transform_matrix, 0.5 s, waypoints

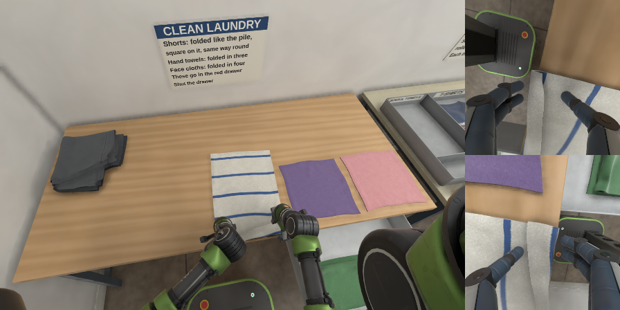R 336 -238 830, 0 0 -100, -99 -17 0, 58, tips 0 -38 145, 12 37 146, -12 37 146. L 326 -23 830, 0 0 -100, 99 13 0, 58, tips 0 38 146, 12 -37 147, -12 -37 147. Base. Head -10 55. Camera 102 -13 1712, 56 -10 -82, -17 -99 0
right matrix: 0.166 -0.986 0.004 0.336 -0.986 -0.166 -0.001 -0.238 0.002 -0.004 -1.000 0.830; gripper: 0.058; thumb: 0.000 -0.038 0.145; index: 0.012 0.037 0.146; middle: -0.012 0.037 0.146
left matrix: -0.131 0.991 0.003 0.326 0.991 0.131 0.001 -0.023 0.001 0.003 -1.000 0.830; gripper: 0.058; thumb: 0.000 0.038 0.146; index: 0.012 -0.037 0.147; middle: -0.012 -0.037 0.147
base: 0.000 0.000 0.000
head: -0.173 0.959

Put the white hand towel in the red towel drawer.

right matrix: 0.166 -0.986 0.004 0.336 -0.986 -0.166 -0.001 -0.238 0.002 -0.004 -1.000 0.831; index: 0.012 0.037 0.147
left matrix: -0.131 0.991 0.003 0.326 0.991 0.131 0.001 -0.023 0.001 0.003 -1.000 0.832; middle: -0.012 -0.038 0.147
head: -0.172 0.961
